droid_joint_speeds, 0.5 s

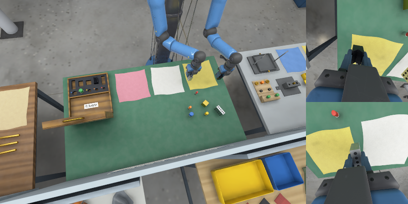R joints -36 13 98 0 -111 35, 428 33 117, 0 0 -100, 2 -100 0, 25. L joints 8 8 105 0 -112 -7, 470 269 113, 0 0 -100, 1 -100 0, 32. Torso joints 801. Base. Camera 958 -434 1166, -32 13 -94, 19 98 7

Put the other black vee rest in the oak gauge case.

[0.01, -0.01, 0.01, 0.00, 0.00, -0.01, 1.00, -0.01, 0.00, 0.01, -0.01, 0.00, 0.01, 1.00, 0.000, -0.007, -0.048, 0.000]
